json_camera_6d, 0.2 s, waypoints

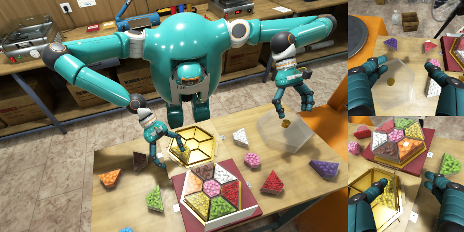R -7 151 677, 53 83 18, -76 56 -32, 79, tips 0 -48 145, 12 47 147, -12 47 147. L 419 -19 633, 24 96 11, -96 26 -12, 79, tips 0 49 145, 12 -48 146, -12 -48 146. Camera 683, -9 -68 -72
{"right": {"position": [-0.007, 0.151, 0.677], "rotation": [0.368, -0.034, -0.929, -0.762, 0.563, -0.322], "gripper": 0.079, "thumb": [0.000, -0.048, 0.145], "index": [0.012, 0.047, 0.147], "middle": [-0.012, 0.047, 0.147]}, "left": {"position": [0.419, -0.019, 0.633], "rotation": [0.145, 0.077, -0.986, -0.959, 0.257, -0.121], "gripper": 0.079, "thumb": [0.000, 0.049, 0.145], "index": [0.012, -0.048, 0.146], "middle": [-0.012, -0.048, 0.146]}}

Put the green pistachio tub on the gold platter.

{"right": {"position": [-0.042, 0.195, 0.640], "rotation": [0.274, 0.011, -0.962, -0.845, 0.480, -0.235], "gripper": 0.080, "thumb": [0.000, -0.049, 0.145], "index": [0.012, 0.047, 0.146], "middle": [-0.012, 0.048, 0.146]}, "left": {"position": [0.419, -0.019, 0.633], "rotation": [0.146, 0.078, -0.986, -0.959, 0.257, -0.121], "gripper": 0.080, "thumb": [0.000, 0.049, 0.145], "index": [0.012, -0.048, 0.146], "middle": [-0.012, -0.048, 0.146]}}
